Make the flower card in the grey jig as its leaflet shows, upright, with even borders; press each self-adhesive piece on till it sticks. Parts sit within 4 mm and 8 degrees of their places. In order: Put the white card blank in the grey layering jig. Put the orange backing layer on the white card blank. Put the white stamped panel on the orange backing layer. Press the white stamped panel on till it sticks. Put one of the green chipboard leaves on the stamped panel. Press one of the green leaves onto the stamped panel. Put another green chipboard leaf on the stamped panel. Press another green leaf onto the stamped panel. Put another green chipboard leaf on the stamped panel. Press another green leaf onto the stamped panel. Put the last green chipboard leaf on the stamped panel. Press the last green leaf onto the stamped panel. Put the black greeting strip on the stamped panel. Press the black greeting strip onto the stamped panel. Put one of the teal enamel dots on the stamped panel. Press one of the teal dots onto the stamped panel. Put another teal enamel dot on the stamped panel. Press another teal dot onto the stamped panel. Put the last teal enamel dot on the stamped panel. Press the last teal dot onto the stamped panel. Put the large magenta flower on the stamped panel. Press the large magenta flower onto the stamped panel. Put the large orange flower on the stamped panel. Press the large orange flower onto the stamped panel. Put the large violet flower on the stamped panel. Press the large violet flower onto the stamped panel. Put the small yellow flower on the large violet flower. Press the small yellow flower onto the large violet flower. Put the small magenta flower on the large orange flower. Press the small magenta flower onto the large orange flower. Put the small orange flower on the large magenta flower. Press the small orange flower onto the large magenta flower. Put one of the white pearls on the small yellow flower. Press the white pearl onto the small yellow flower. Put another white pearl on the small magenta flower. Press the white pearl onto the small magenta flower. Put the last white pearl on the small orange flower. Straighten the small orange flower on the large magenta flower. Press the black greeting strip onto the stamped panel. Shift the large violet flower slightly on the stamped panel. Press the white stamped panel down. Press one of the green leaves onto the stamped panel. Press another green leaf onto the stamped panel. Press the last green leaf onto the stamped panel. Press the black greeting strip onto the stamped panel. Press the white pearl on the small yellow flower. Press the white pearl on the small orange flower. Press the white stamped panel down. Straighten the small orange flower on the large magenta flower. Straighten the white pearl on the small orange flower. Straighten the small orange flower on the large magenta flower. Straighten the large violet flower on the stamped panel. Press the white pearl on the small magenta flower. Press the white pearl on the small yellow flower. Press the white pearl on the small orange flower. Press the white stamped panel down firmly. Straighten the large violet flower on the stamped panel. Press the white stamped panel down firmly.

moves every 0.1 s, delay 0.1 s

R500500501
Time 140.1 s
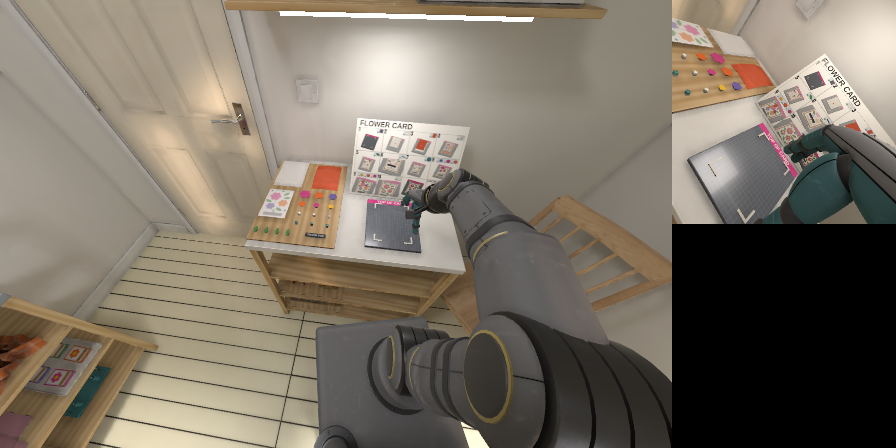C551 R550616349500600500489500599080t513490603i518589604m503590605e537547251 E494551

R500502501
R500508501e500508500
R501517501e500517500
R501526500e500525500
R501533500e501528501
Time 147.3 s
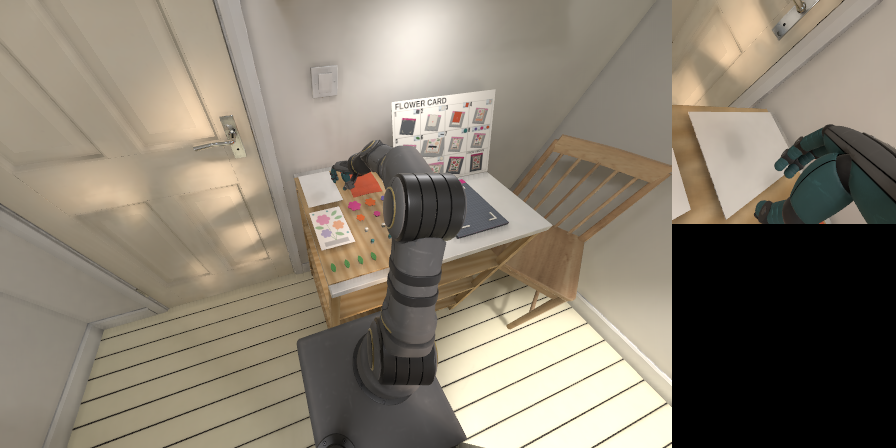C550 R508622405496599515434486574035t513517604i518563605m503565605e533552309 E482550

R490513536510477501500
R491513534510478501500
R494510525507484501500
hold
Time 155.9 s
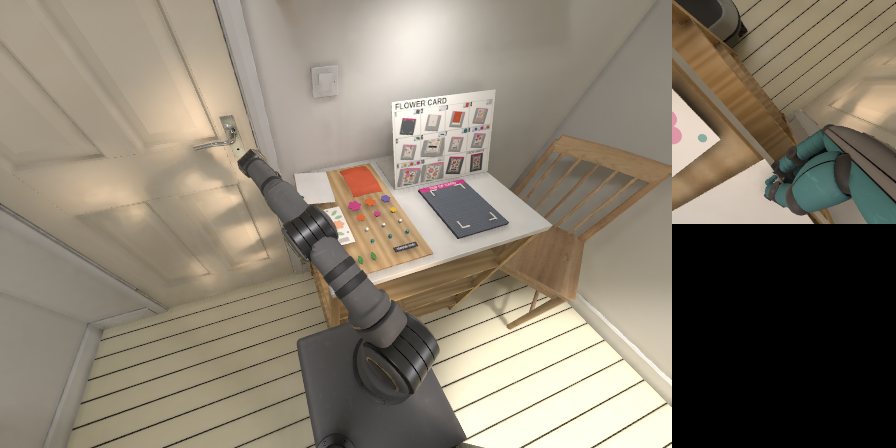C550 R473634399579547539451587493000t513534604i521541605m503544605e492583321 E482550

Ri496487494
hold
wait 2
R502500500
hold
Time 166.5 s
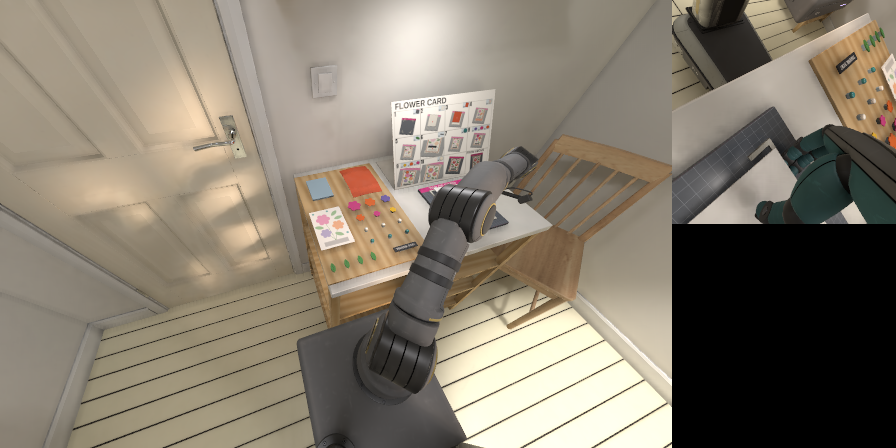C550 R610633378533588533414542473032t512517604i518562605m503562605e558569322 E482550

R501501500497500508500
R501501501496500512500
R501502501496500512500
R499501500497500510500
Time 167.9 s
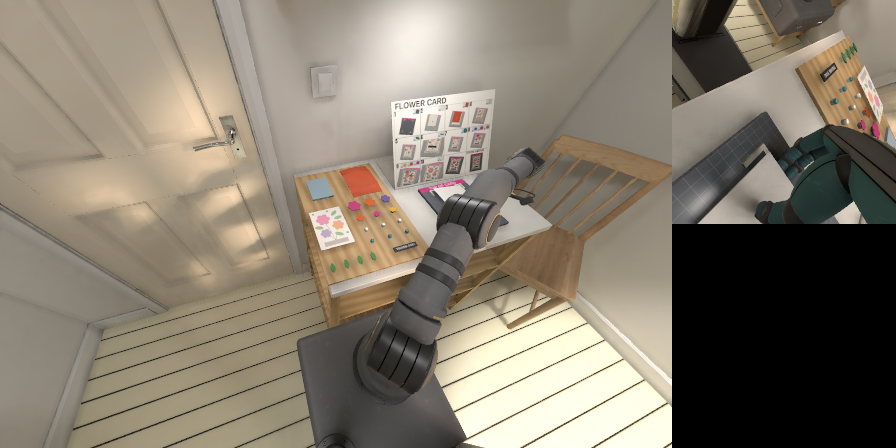C550 R609634378519594529408527472031t512517604i518559605m503562605e564576323 E482550

R491493497i500504501
R492493498
Ri500499500
hold
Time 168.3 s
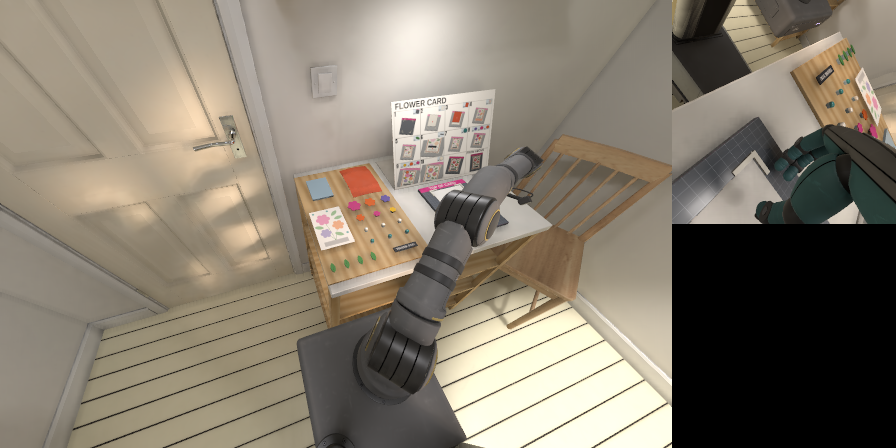C550 R606632377519594529408528472033t512517604i518563606m503562605e562573322 E482550

hold
hold
R487482500500499499500t500504500i500495499m500495500
R473468501501499498500i500495500e476476493
R456466508502498496500t500504500
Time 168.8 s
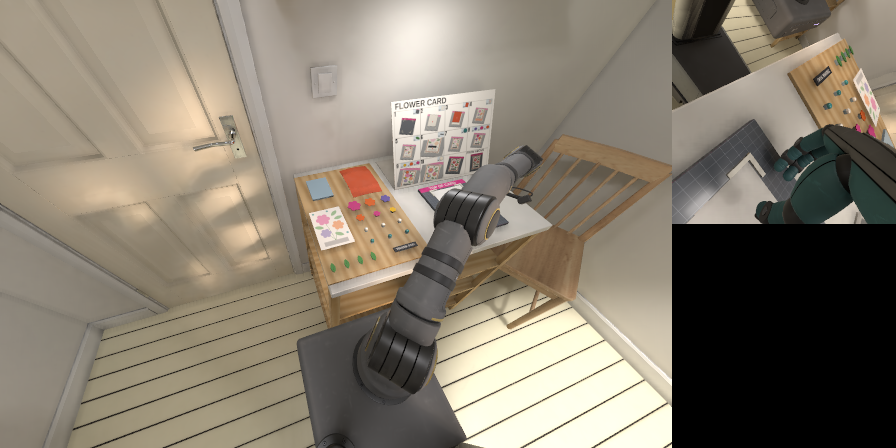C550 R605631377519594529408528471031t512517604i518561605m503561605e561572322 E482550

R445476517503498494500i500499500m501500500
R438487525503497493500t501509498i500494498m500498499
R435494528503496492500t501500500i500499500m500500501
R434497530503496491500t501505499i500495499m500498500
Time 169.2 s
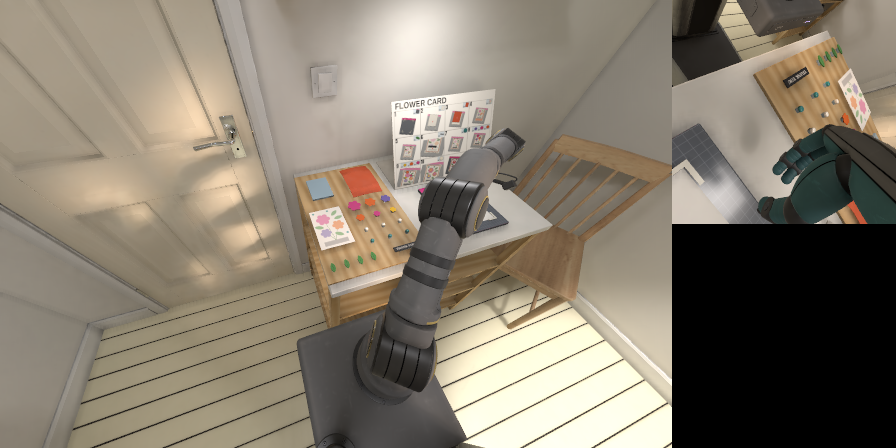C550 R590622381524592532411534470022t513522604i517556605m504557605e549562319 E482550

R434498531504496491500t500497501i500503501m500501501
R433499532504496491500
R433499532504496491500i500503501m500501500
R433499531504496491500
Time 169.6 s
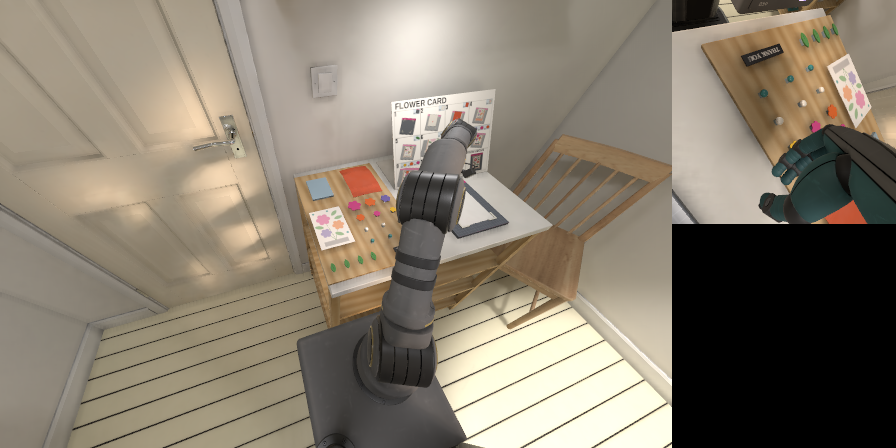C550 R570621391532588536416543468020t513523604i518556605m504557605e539558317 E482550

R434499531504496491500
R434499531504496491500
R434499532504496491500
R434500532504496491500e469516514
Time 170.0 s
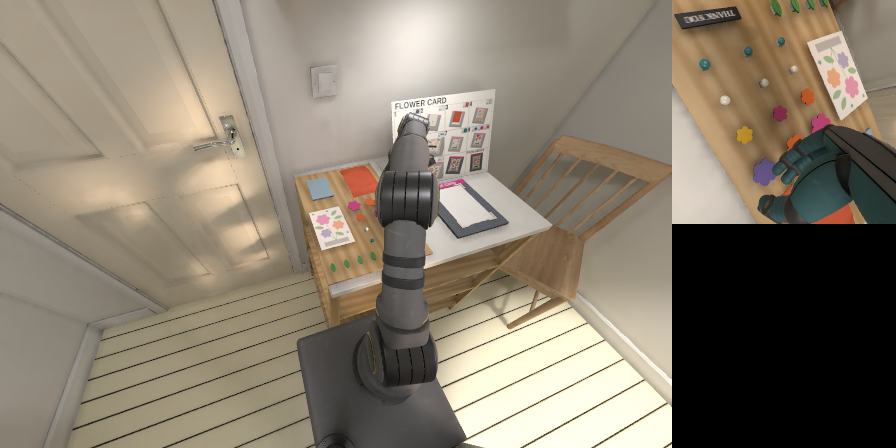C550 R552621400538583540421552466022t513522604i518557606m504557605e530559319 E482550

R435501532504496492500
R438506533504497493500
R442511534504497494500
R449518535
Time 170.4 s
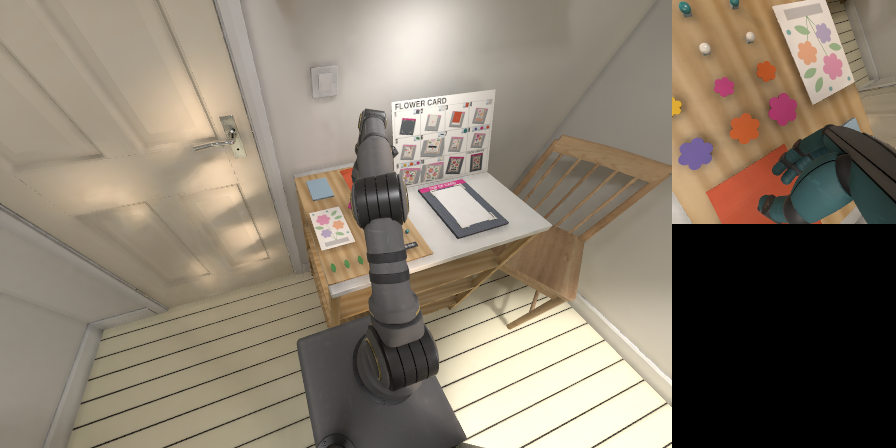C550 R529621412545577545429561465022t513522604i518557606m504557605e521565324 E482550

R457522533
R471518524
R485511513
hold
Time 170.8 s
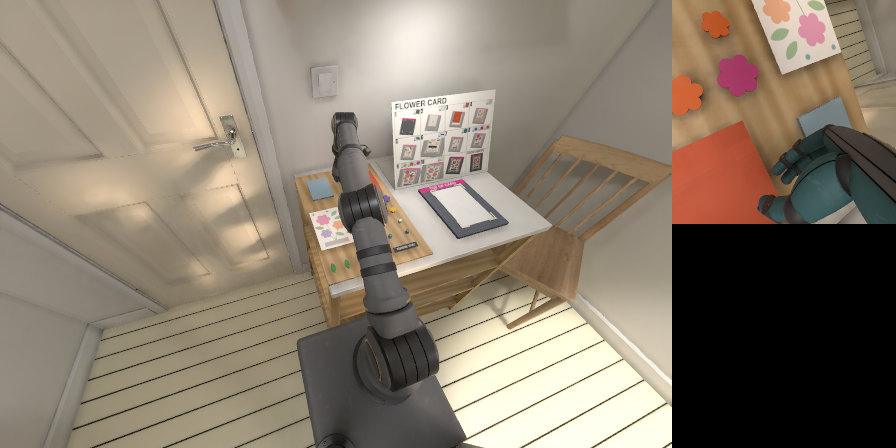C550 R515627422547575547432565465022t513522604i518557606m504557605e518581334 E482550

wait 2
R500500500500500500500
hold
R501501500
R502506501
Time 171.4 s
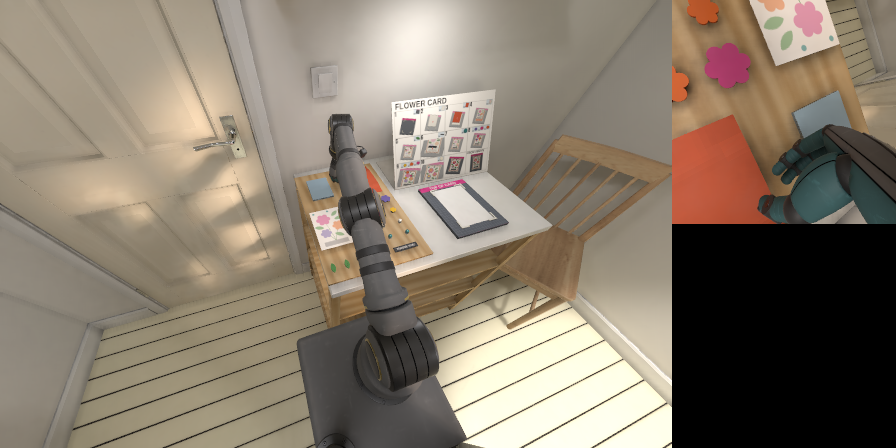C550 R513628423546575548432564466022t513522604i518557606m504557605e518584335 E482550

R503513501499500500500
R504517501
R505517501498500499500
R507512502
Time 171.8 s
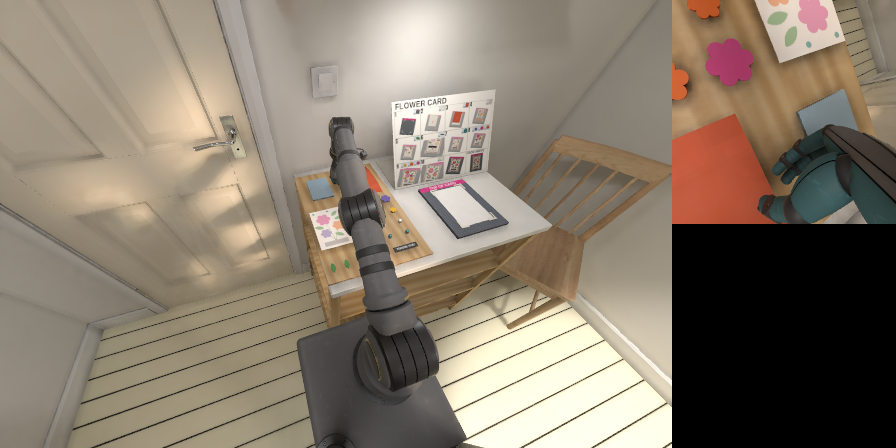C550 R514632423546575547432564465022t513522604i518557606m504557605e518584336 E482550

R508507503
R507502502501501497500
R505499501503502494500
R503498500505503491500
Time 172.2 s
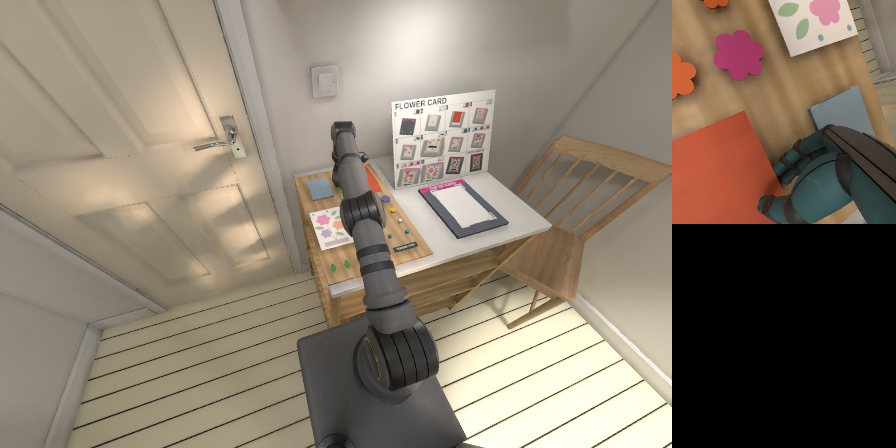C550 R516635424548575546433565465022t513522604i517557606m504557605e519587337 E482550

R502498500505504489500
R502497500505504489500
R502497501505504489500
R504497501504504492500
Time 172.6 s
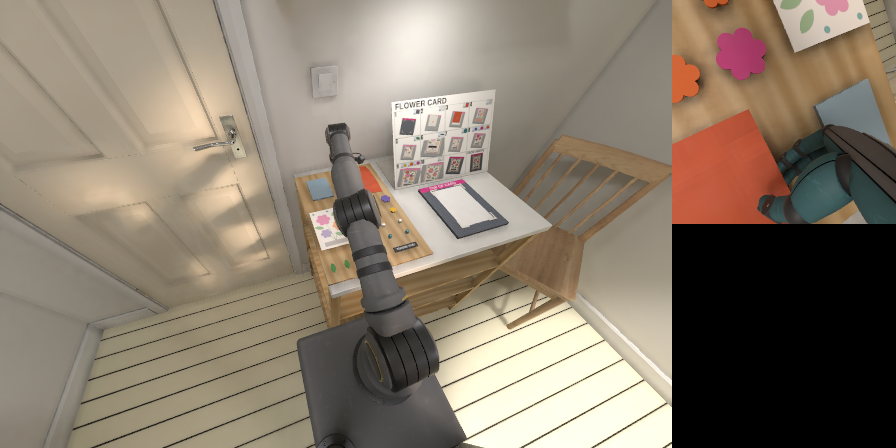C550 R517634424557567548439573470022t513522604i518557606m504557605e515584335 E482550

R505498502502504494500
R506499502501505496500
R506500502500505497500
hold
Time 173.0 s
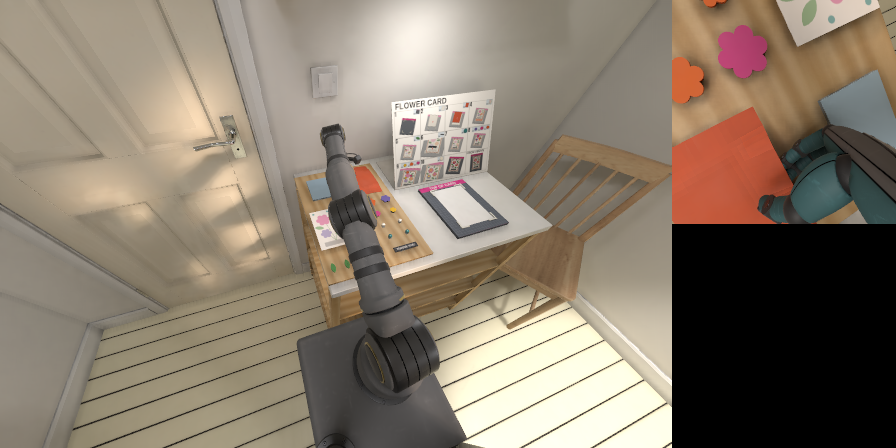C550 R519633425564561547443579475022t513522604i518557606m504557605e513585334 E482550

hold
hold
hold
hold
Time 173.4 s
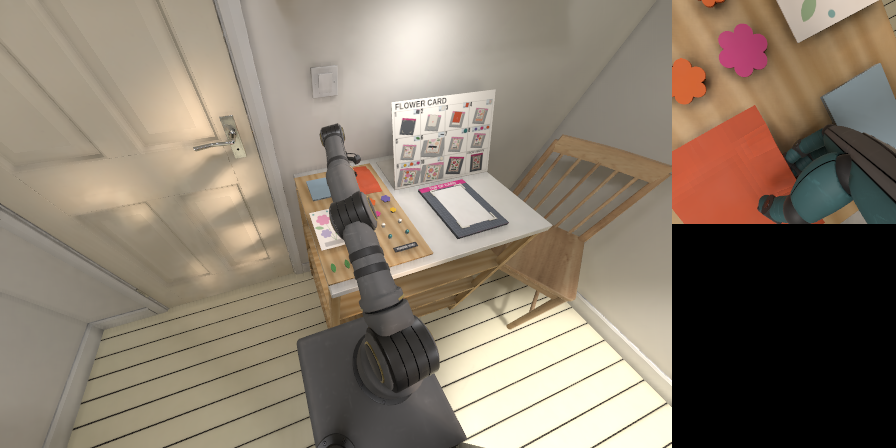C550 R520633425566560545444580477022t513522604i518557606m504557605e513586335 E482550

hold
hold
R501499500
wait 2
R500501500t500505500i500494500m500495500
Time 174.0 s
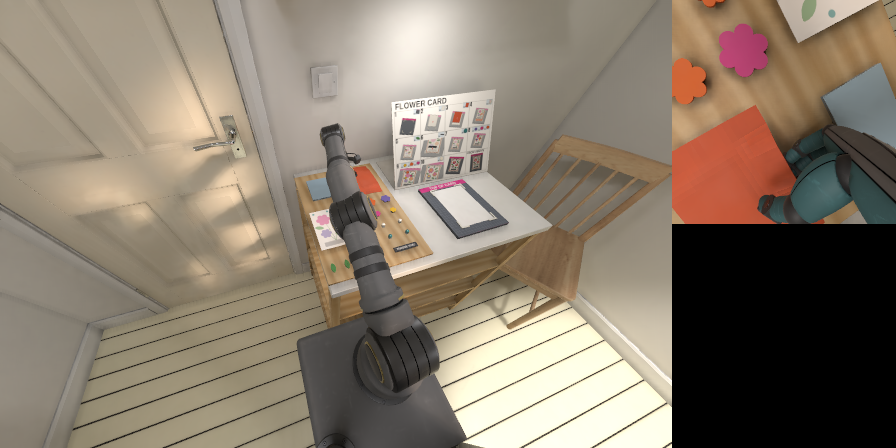C550 R520633425566560545444580477022t513522604i518557606m504557605e513586335 E482550

R499502499
Ri500494500m500495500
Rt500504500i500493500m500495500
R500500500t500504500i500494500m500495500
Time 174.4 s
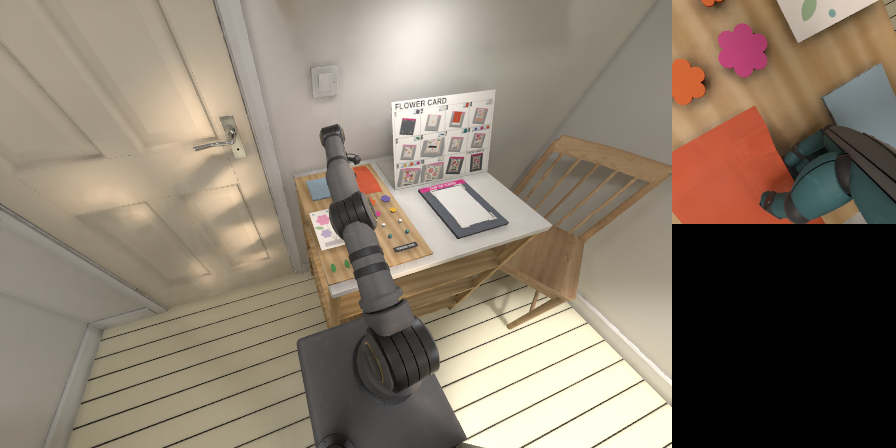C550 R520633425566560545444580477014t513526604i518552606m504553605e513586335 E482550

Ri500493499m500495500
Rt499504500i500494499m500495500
R500500500501500499500t499504500m500495500
R500500500503501495500t500504500m500495500
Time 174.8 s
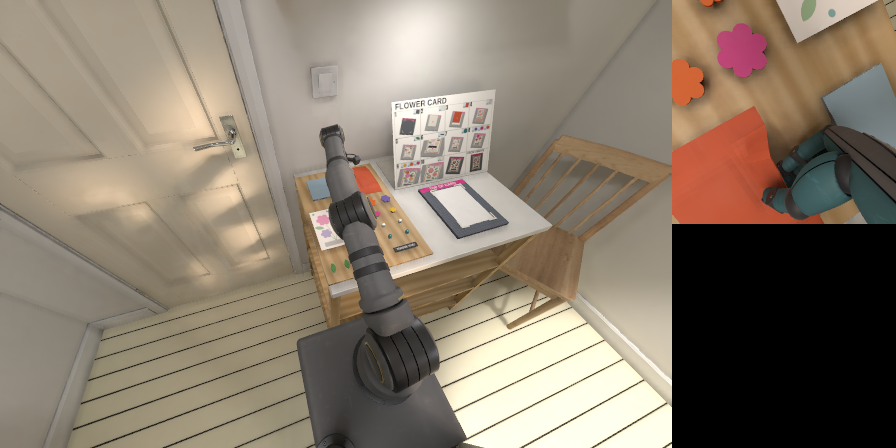C550 R519634425566560545444580477003t513530604i518544605m504547605e513586335 E482550

R499500500505501491500t501505499i500496499m500498499
R499501499507501488500t502517493i499488495m500496497
R499501499508502486500t504528485i498480489m500492494
R499501499509502485500t504530482i497478487m500491494
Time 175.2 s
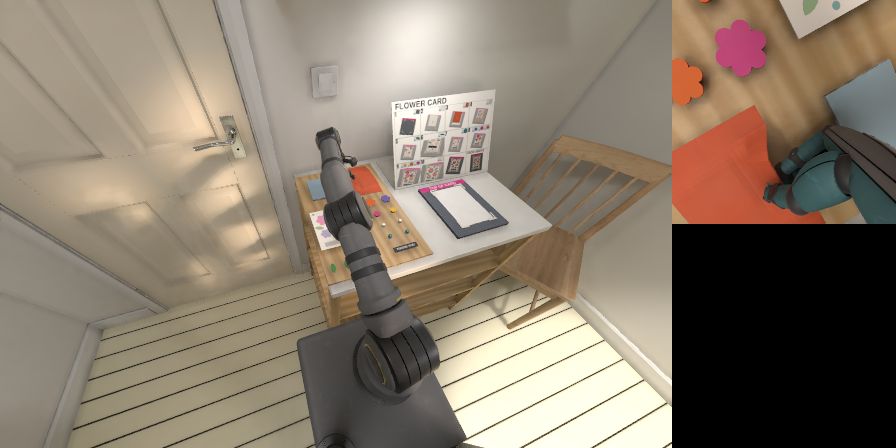C550 R519634425571553547450584481000t513533604i518543606m504543605e510585333 E482550

R499500499509502485500t504530483i497476487m501490495
R500499500509501485500
R499499500509501485500
R499499500509502485500i497476486
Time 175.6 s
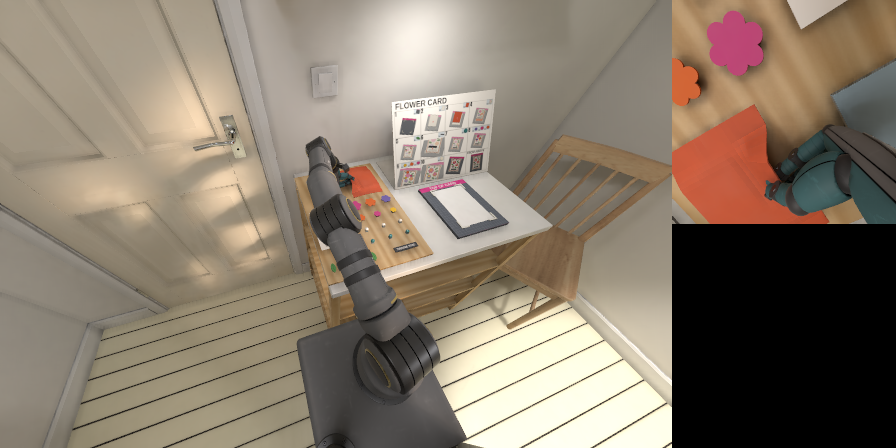C550 R519634424579536549464593490000t513534604i518543606m502543604e503584330 E482550

R500499500508502486500
R501496501505501491500
R501493501500500498500t503528483i497473484m502487491
R502489501497499503500
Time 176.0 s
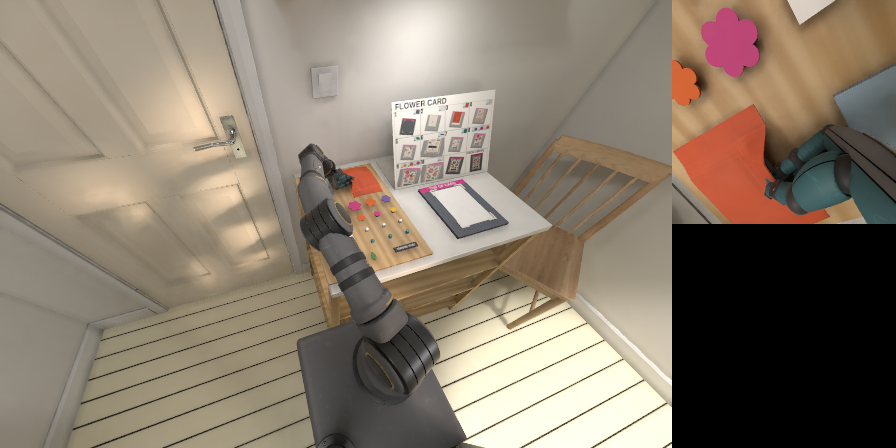C550 R519633425583524550473596497000t514535604i518545606m502545607e499585328 E482550

R502487500496499506500
R502489500497499504500t500528484i497474485
R501492500498500502500
hold
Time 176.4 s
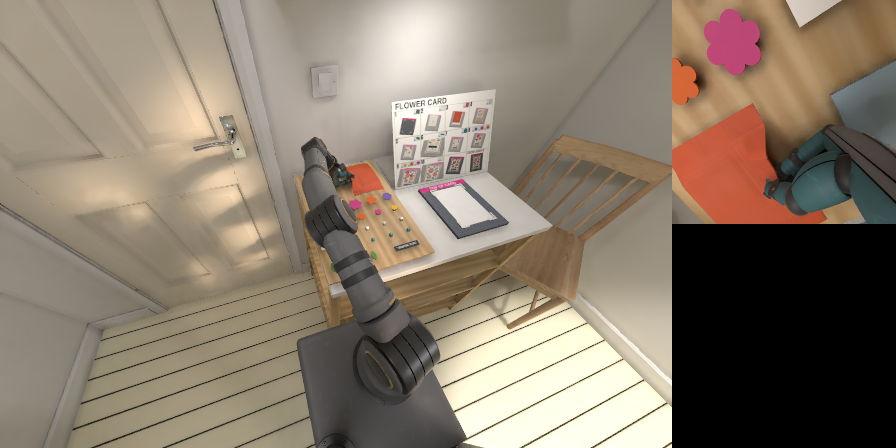C550 R519631424581531550468594493000t515534604i518543606m507544605e502583329 E482550

R500496500
hold
hold
hold
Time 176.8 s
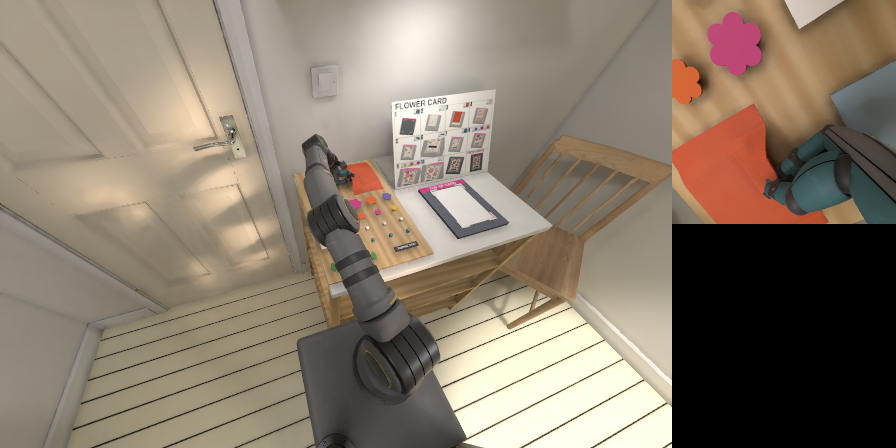C550 R519630425580533550467594492000t515534604i518543606m507544605e503584329 E482550

R500501499502500495500
R500505499504501491500e486510496
R499507499505501487500
R499506499506501486500
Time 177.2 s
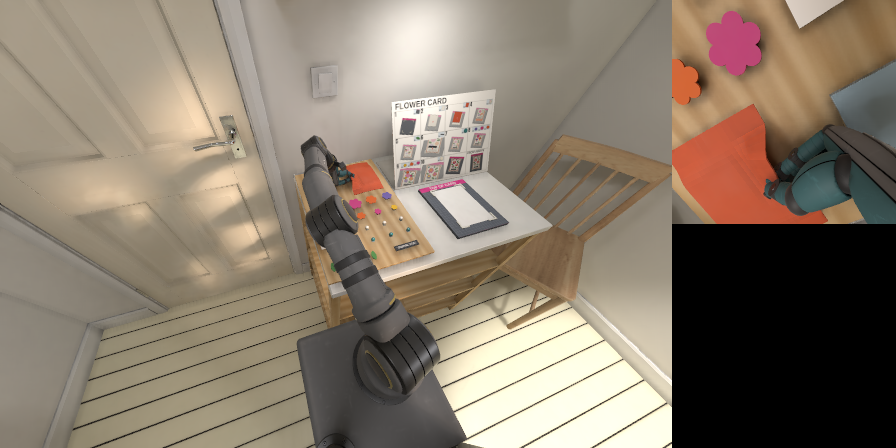C550 R519631425581530550470595493000t514534604i518543606m507544605e502584329 E482550

R499505499506501486500
R500504499506502486500
R500503499506502485500m497486491
R500503500506501487500
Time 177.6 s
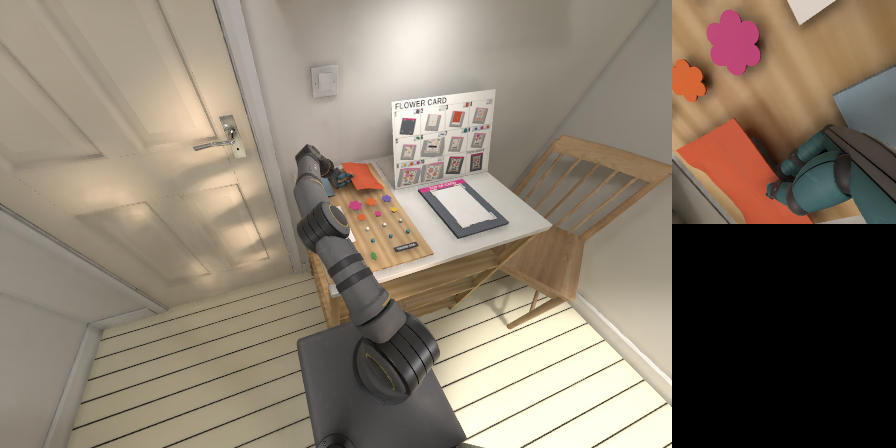C550 R519632425585516550482598499000t512536603i518542605m507544605e497588328 E482550

hold
Rt505528485i497476486
hold
hold
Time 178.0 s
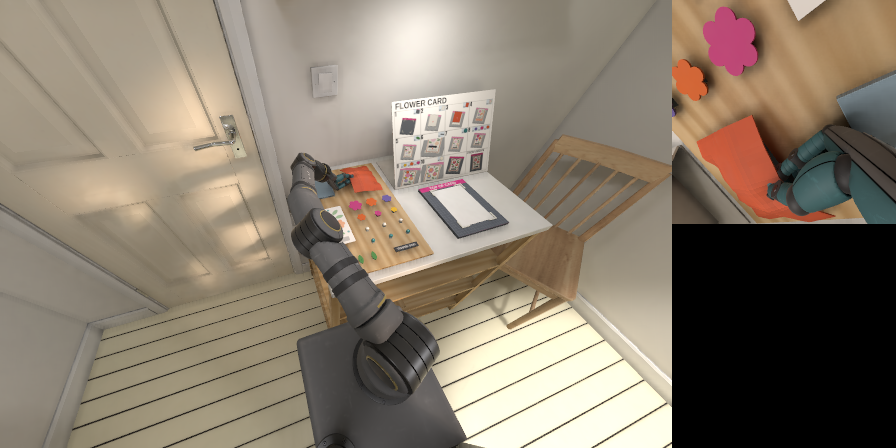C550 R519631425586504550493600504000t512535603i518542605m504544605e494591327 E482550

R501491500497501505500
R501480499495500511500t505529484m501488493
R502466497494500515500
R504457493493499516500
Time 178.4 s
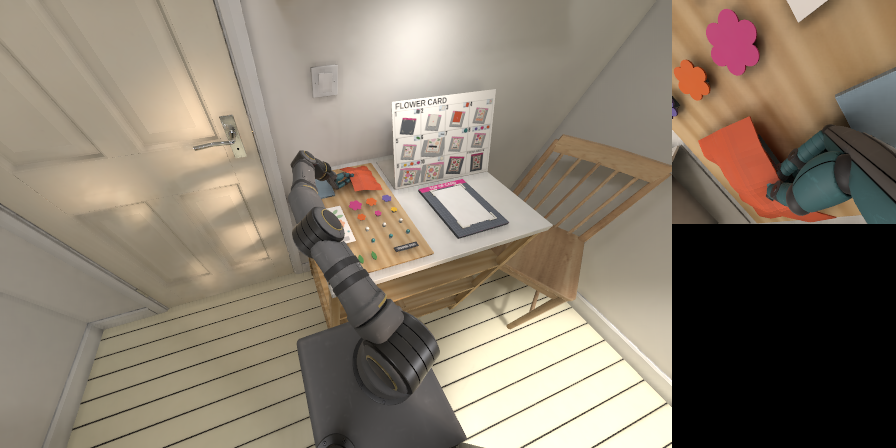C550 R519630425586509550489599502000t512535604i518541605m503543605e496590327 E482550

R506453488494499515500
R511452482495499513500
R520459470496499509500
R531469458497499506500
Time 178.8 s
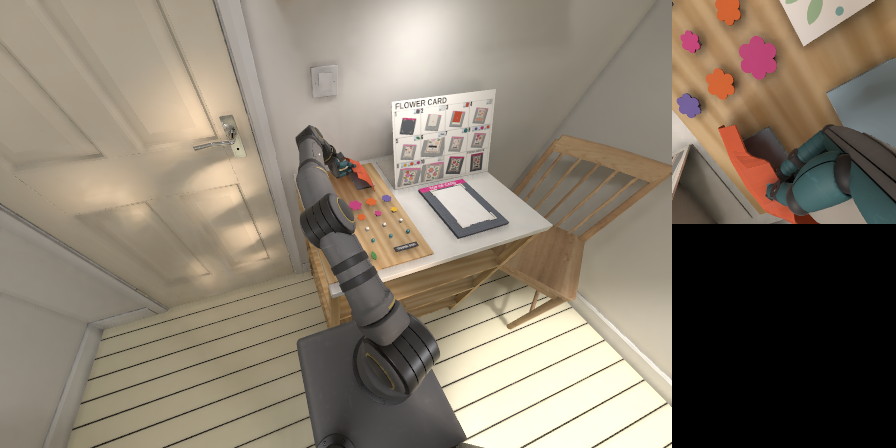C550 R520617421583526550473596495000t512535604i518542605m501543605e501578325 E482550

R539481448
R545490443499500502500e513448446
R548496440e519454446
R550499441
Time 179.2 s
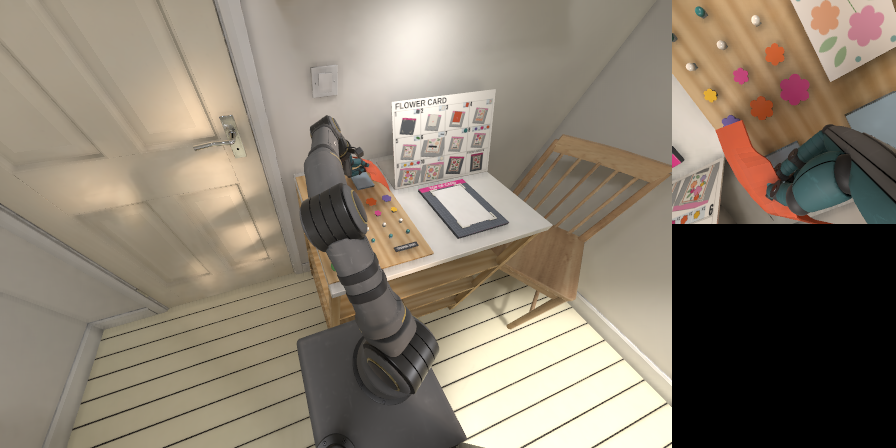C550 R529609410581530550468595493000t512535604i518542605m501543605e504561311 E482550

R554501444
R557502451
R560503463499500500500
R561502475
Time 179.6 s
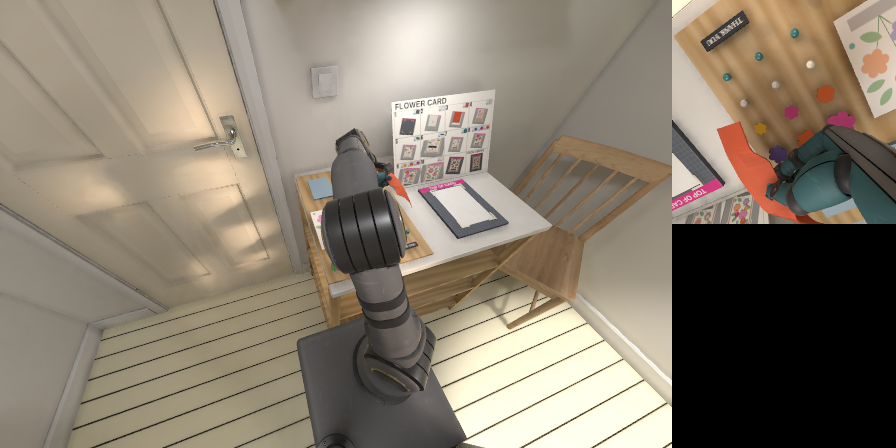C550 R544608392581531550468594494000t512535604i518542605m501543605e514549295 E482550

R562502488
R562501498
R562501506
R562501510
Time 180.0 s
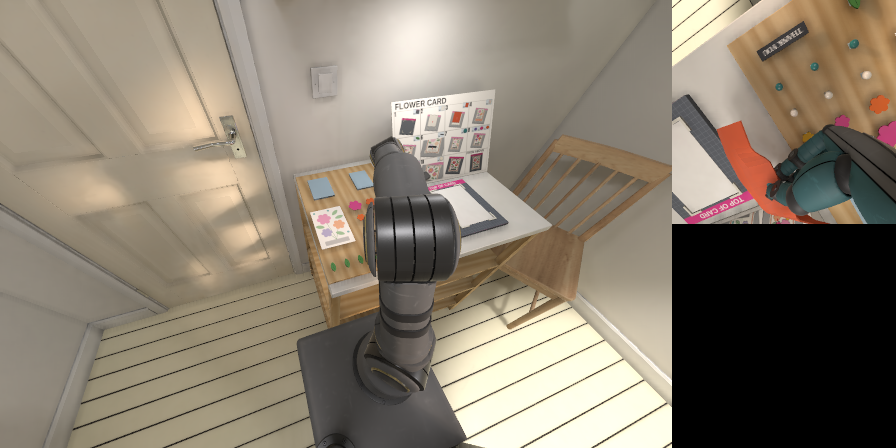C550 R566609384580532550468594493000t512535604i518542605m501543605e523546291 E482550

R562501511
R562501512500500500500i497475485m503488492
R562501512
R562501512
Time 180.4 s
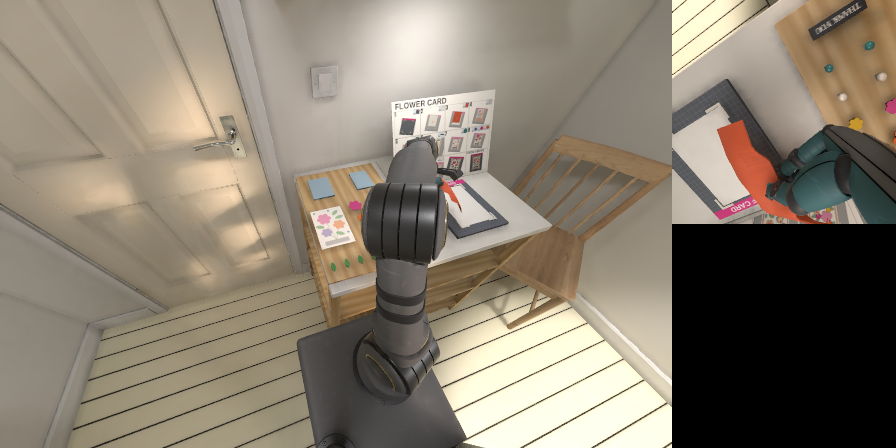C550 R585609387581532550468594493000t512535604i518542605m502543605e524548299 E482550

R562501512
R558501511e522516531
R543501508
hold
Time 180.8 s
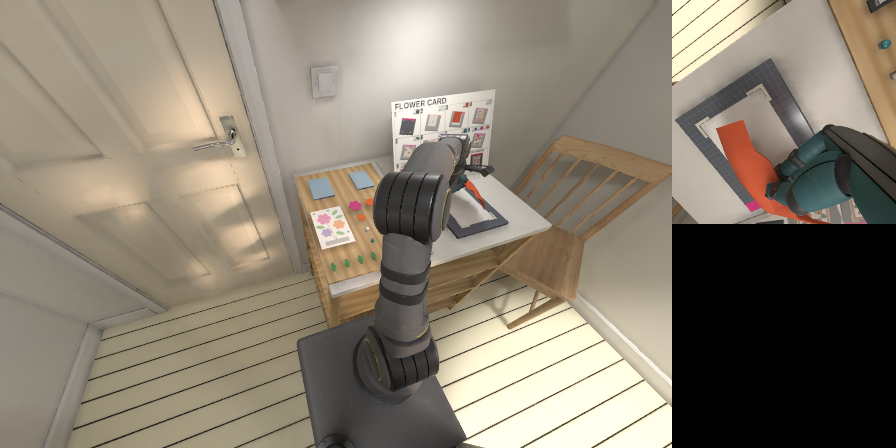C550 R605609390581532550467594492000t513535604i518542605m504543605e530552309 E482550

hold
R503500501
hold
hold
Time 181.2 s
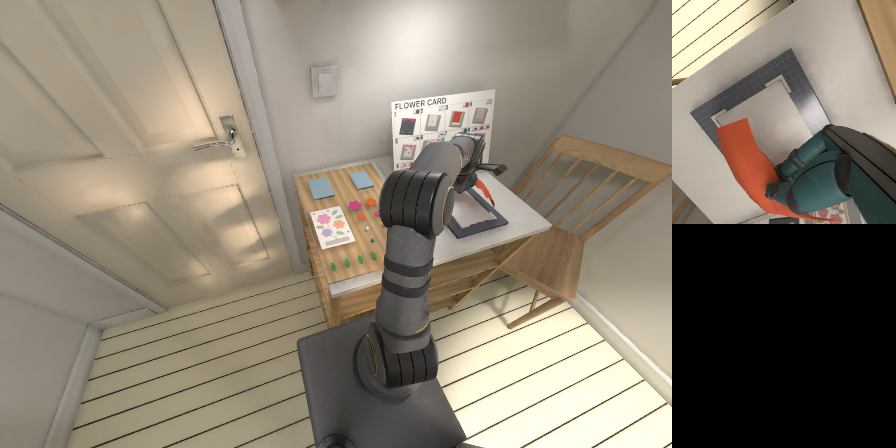C550 R611609391581532550467594493000t513535604i518542605m504543605e532554313 E482550

R500509500
R500518501
R500525501
R500527501
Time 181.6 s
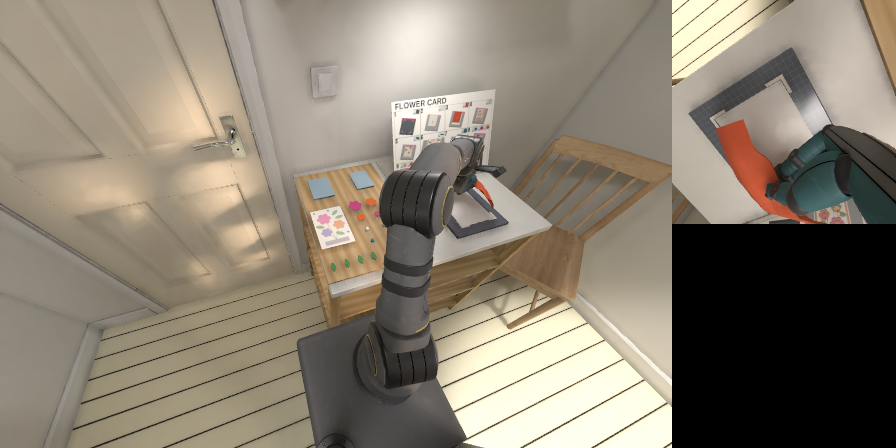C550 R611612392581532550468594493000t513535604i518542605m504543605e532554313 E482550

R498526500499500501500
R496524499499500502500
R493521498498499503500
R492519498498499504500
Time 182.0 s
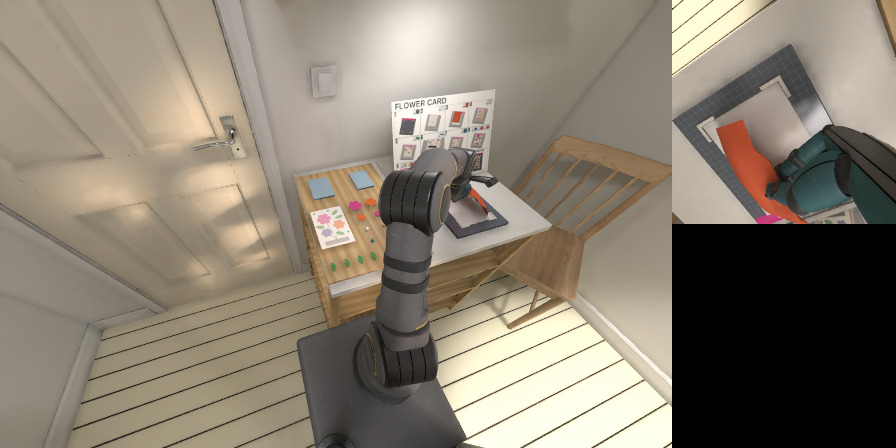C550 R610620392580533550467594492000t513535604i518542605m504543605e533556315 E482550

R493517498498499504500
R493516498497500505500
R494515498496500506500
R495515498496499507500
